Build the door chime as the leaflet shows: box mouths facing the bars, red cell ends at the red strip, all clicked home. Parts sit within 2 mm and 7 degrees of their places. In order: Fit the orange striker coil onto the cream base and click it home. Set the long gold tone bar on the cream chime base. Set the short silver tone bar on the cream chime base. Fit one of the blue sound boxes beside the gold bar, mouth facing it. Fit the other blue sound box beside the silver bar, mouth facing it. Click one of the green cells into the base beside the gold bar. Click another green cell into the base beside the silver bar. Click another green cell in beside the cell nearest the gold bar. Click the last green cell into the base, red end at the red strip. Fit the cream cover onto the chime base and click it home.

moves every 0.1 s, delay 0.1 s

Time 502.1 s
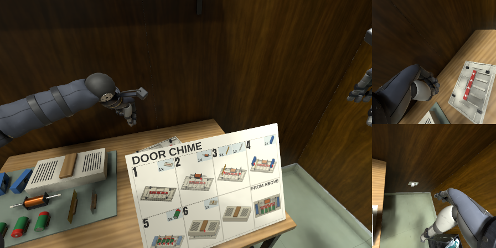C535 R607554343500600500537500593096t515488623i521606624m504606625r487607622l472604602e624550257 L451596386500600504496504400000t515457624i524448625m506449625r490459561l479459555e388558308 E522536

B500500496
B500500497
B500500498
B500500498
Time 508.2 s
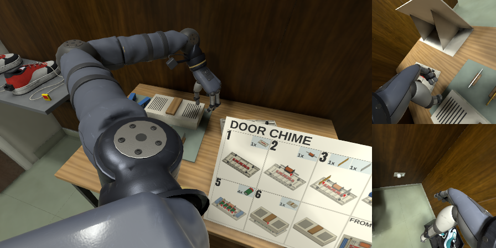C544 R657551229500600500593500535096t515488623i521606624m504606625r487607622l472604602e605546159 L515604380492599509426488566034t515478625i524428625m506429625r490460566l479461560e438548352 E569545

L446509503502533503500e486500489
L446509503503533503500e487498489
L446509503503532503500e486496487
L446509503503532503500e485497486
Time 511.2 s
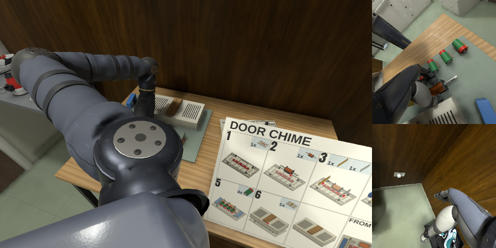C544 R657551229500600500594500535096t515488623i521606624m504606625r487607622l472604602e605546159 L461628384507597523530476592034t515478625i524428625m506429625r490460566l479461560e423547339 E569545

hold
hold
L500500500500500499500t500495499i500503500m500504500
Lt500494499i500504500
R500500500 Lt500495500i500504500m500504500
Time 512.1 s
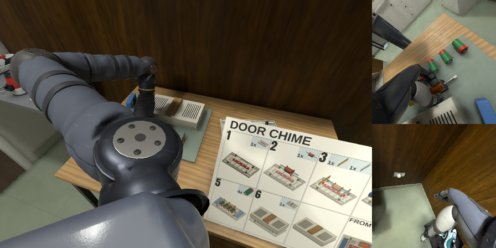C544 R657551229500600500594500535096t515488623i521606624m504606625r487607622l472604602e605546159 L461628384508597523530476592026t515476624i524436625m506435625r490460566l479461560e423547339 E569545

Li500504500
Lt500491498i499503499m500505498r500500499l500500499
Lt501481496i498507498m500510497r500500497l500500498
Lt502474492i498510496m500513495l501500497
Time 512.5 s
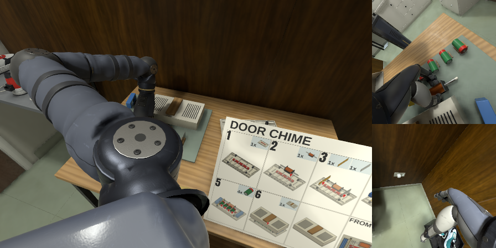C544 R657551229500600500593500535096t515488623i521606624m504606625r487607622l472604602e605546159 L461628384508597523530476592023t515474624i524437625m506436624r490460565l479461559e423547339 E569545

Li498512496r500500497
L500498500t503476492i498513495m499512495r500500497l501500497
L500494500m499512496r500500497
L500487500r500500497l500500498
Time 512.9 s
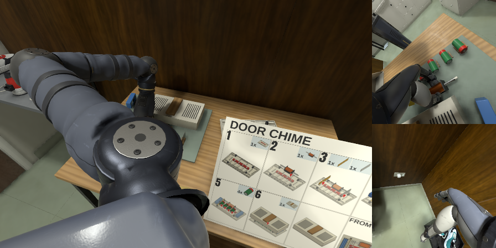C544 R657551229500600500593500535096t515488623i521606624m504606625r487607622l472604602e605546159 L461627384508597523530476592020t515473624i523438625m506437624r491460561l480461555e423547338 E569545

L500479500500499500500m499511496r500500497l500500498
L504467500500496500500
L510460499500491500500i499512496m499511495r499499498l500499498
L522469500500481500500
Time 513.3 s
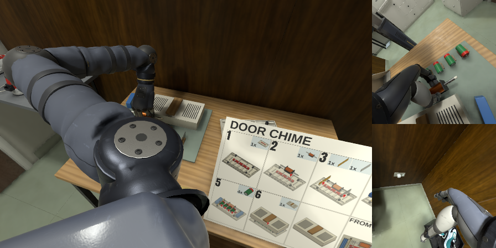C544 R657551229500600500593500535096t515488623i521606624m504606625r487607622l472604602e605546159 L462616384507597523526476593020t515473624i523438625m506437625r491461558l479461553e422545337 E569545

L533484501500472500500
R501500500 L539495502500468500500r500499499l500499499e511508514
L539499501500466500500
R500500500 L538500501500466500500
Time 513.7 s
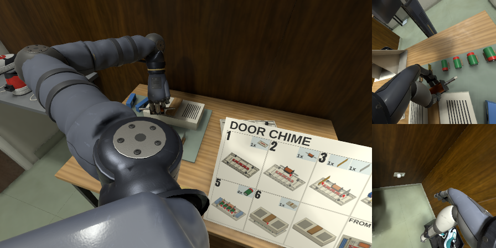C544 R657552229500600500593500536096t515488623i521606624m504606625r487607622l472604602e605547158 L478611384495597524480476595020t515473624i524438625m506437625r490459557l478459552e426547342 E569545

L537500501500466500500t502476492r500498499l500499499
L538499501500466499500
L538499501500466499500
L538500502500466500500
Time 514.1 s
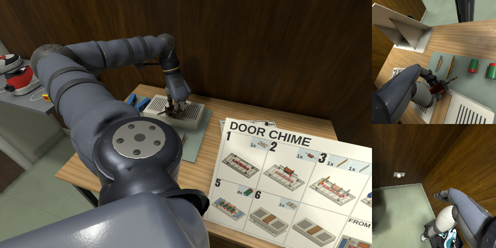C544 R657552229500600500594500535096t515488623i521606624m504606625r487607622l472604602e605547159 L492611385485597519441476577020t515473624i524438625m506437625r490458556l478458551e429548345 E569545

L538500502500467500500
R500500499 L538500502501467499500
R500500500 L538499501501466499500e510502508
L537499501500466500500e510503508
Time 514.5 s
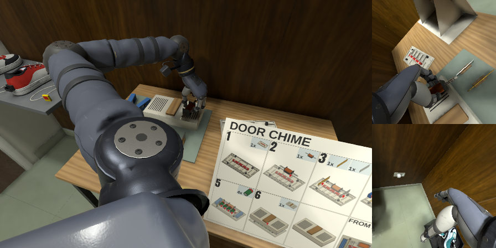C544 R657552229500600500594500535096t515488623i521606624m504606625r487607622l472604602e605547159 L510610385477597508409476533020t515473624i524438625m506437625r490457556l478458551e435547350 E569545

L537499502500466500500
L537500503501466499500
L537500502501466499500
L536499501500466500500
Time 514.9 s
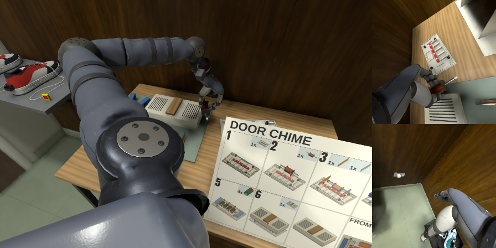C544 R657551229500600500594500535096t515488623i521606624m504606625r487607622l472604602e605546159 L524610386476597497403476491020t515473624i524438625m506437625r490457556l478458551e440547353 E569545

L537499502500466500500
L537500502501466500500
L537500502501466499500
L536500501500466499500
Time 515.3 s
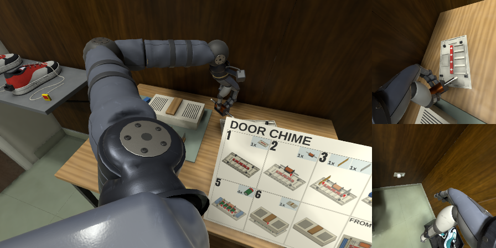C544 R657551229500600500593500535096t515488623i521606624m504606625r487607622l472604602e605546159 L542610386481597485423476440020t515473624i524438625m506437625r490457556l478458551e454550361 E569545

L536499502500466500500
L536499501500466500500
L536500501500466500500
L536503501500466500500e549509508
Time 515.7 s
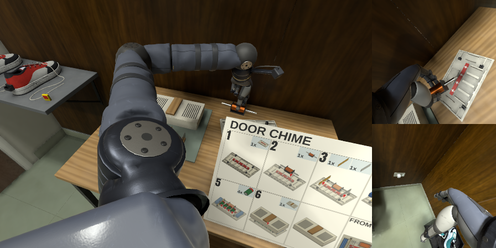C544 R657551229500600500594500535096t515488623i521606624m504606625r487607622l472604602e605546159 L556610386490597478456476413020t515473624i524438625m506437625r490457556l478458551e467555365 E569545

L534508501501468500500
L524520501501478500500
L511532500500489500500
L503527500500496500500
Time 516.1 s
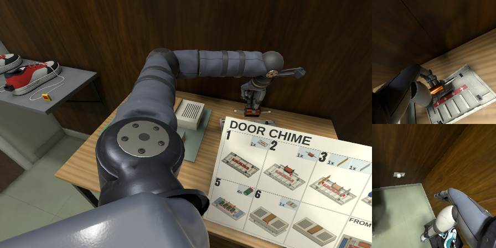C544 R657551229500600500594500535096t515488623i521606624m504606625r487607622l472604602e605546159 L569618387499597476494476403020t515473624i524438625m506437625r490457556l478458551e486560367 E569545

L500515500
L500506500
hold
R500500498 L500500499
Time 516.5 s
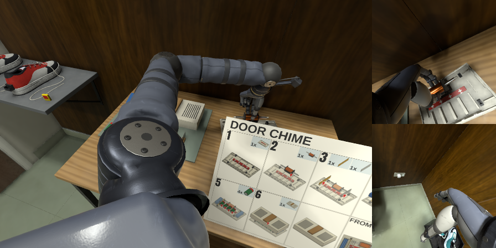C544 R657551229500600500593500535096t515488623i521606624m504606625r487607622l472604602e605546159 L569622387499597476495476403020t515473624i524438625m506437625r490457556l478458551e487561367 E569545

hold
L500500500
R499500501 L499500500
R500500501
hold
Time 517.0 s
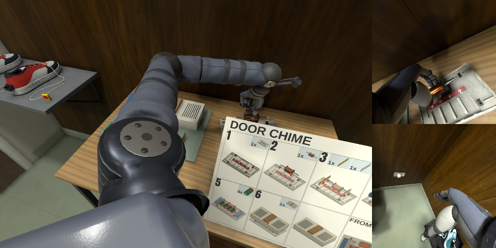C544 R657551229500600500593500535096t515488623i521606624m504606625r487607622l472604602e605546159 L569623387499597476495476403020t515473624i524438625m506437625r490457556l478458551e487561367 E569545

L500499500i498511496m500512494
hold
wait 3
L501499500
hold
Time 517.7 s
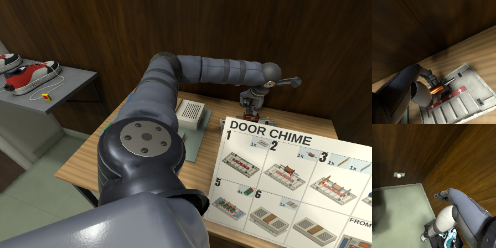C544 R657551229500600500593500535096t515488623i521606624m504606625r487607622l472604602e605546159 L569623387499597476495476403020t515473624i524438625m507438624r490457556l478458551e487561367 E569545

hold
hold
L500505500500499502500
L501510501498499504500
L502509503492499508500
